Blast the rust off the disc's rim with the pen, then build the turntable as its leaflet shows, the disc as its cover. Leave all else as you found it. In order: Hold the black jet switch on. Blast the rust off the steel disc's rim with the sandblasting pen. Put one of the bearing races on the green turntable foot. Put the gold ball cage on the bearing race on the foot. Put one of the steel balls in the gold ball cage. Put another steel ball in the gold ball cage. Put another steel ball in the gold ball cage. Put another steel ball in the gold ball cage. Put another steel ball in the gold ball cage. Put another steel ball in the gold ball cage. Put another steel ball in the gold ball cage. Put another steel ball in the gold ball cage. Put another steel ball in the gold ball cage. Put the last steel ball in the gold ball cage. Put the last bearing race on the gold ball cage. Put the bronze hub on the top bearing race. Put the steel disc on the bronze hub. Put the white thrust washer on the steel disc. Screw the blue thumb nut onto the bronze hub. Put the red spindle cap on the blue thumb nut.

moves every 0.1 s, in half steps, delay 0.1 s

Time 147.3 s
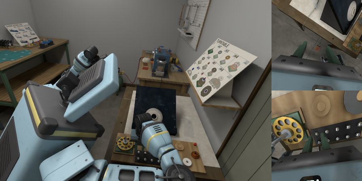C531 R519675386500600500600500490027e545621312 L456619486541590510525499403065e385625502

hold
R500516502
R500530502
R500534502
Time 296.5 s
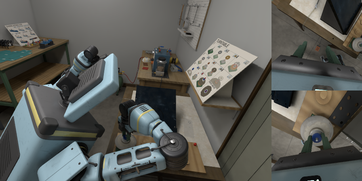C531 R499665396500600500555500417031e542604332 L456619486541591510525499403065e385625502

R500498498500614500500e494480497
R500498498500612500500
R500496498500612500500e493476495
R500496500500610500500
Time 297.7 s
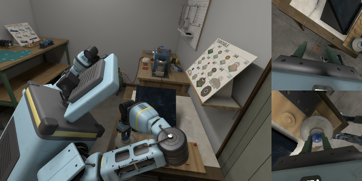C531 R499665396500600500436500423031e540597331 L456619486541590510525499403065e385625502

R502492500
hold
hold
R502492502500500500510
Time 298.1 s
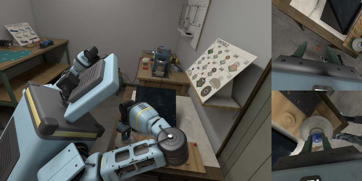C531 R499665396500600500436500423031e540597331 L456619486541591510525499403065e385625502

R502492502500500500507
hold
hold
R498502498500486500500e498496500
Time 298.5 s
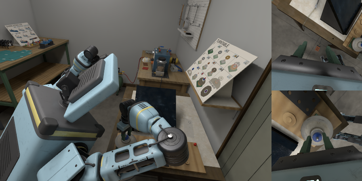C531 R499664396500600500436500423038e539597331 L456619486541590510525499403065e385625502

R498502498500444500500
R500500500500406500500
R502500500500390500500e508522501
R500500500500388500500
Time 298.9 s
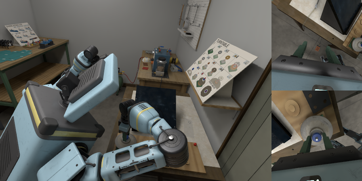C531 R499664396500600500469500405038e540599331 L456619486541590510525499403065e385625502

R498502500500388500500e506518503
R500502500500388500500
R500500500500388500500
R500500500500388500500e504514503
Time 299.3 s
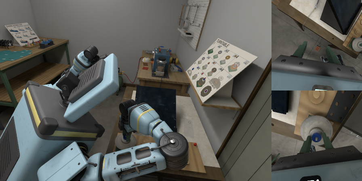C531 R499664396500600500558500418038e541603331 L456619486541590510525499403065e385625502

R500500500500388500500
R500500500500388500500
R500500500500388500500
R500500500500388500500e504514501
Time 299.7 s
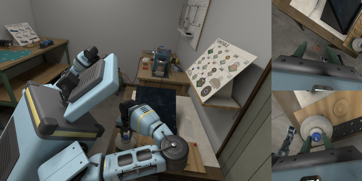C531 R499664396500600500599500488038e543607332 L456619486541590510525499403065e385625502

R500500500500388500500
R500500500500386500500
R500500500500386500500e504514501
R500500500500388500500
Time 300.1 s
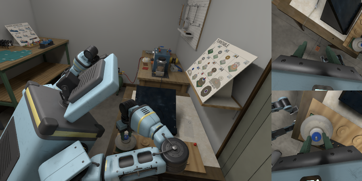C531 R499664396500600500575500566038e543611333 L456619486541590510525499403065e385625502

R500500500500388500500
R500502500500388500500e501514504
R500500500500388500500
R500500500500388500500
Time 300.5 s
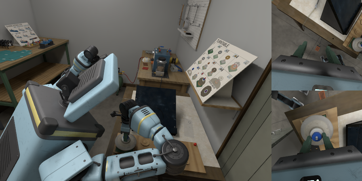C531 R499664396500600500513500599038e544614333 L456619486541591510525499403065e385625502

R500500500500388500500e502512502
R500500500502388500500
R500500500502388500500
R500500500500388500500e502514502
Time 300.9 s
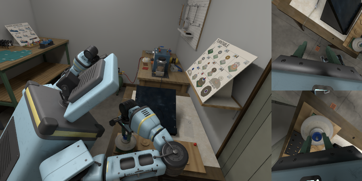C531 R499664396500600500428500569038e544617334 L456619486541590510525499403065e385625502

R500500500500386500500
R500500500500386500500e499510504
R500502500500388500500
R500500500500402500500
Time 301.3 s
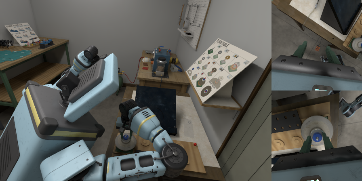C531 R499664396500600500400500492038e544620334 L456619486541590510525499403065e385625502

R500502500500444500500
R500502500500482500500
hold
hold
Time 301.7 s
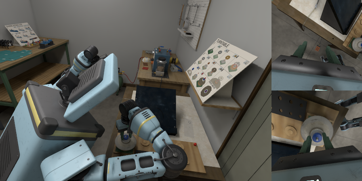C531 R499664396500600500409500458038e545622335 L456619486541590510525499403065e385625502

R500500500500500500484
hold
hold
hold
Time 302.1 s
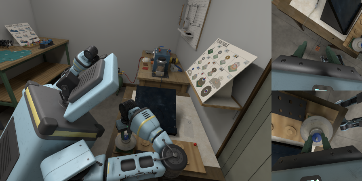C531 R499664396500600500409500458030e544622335 L456619486541590510525499403065e385625502

R502500500500514500500e501490496
R502500500500556500500
R502500500500594500500
R502500500500610500500e498486498
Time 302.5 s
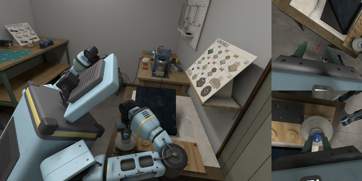C531 R499664396500600500401500483030e545621334 L456619486541590510525499403065e385625502

R502500500500614500500
R504500501500614500500
R504500501498614500500e498482498
R504500501498614500500
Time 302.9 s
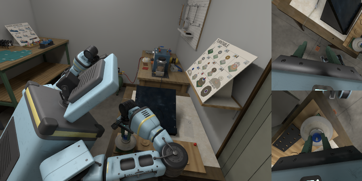C531 R498664396499600500421499561030e544619334 L456619486541590510525499403065e385625502

R504500501500614498500
R504500501500614498500
R504500501498614498500e498480498
R504500499498616498500
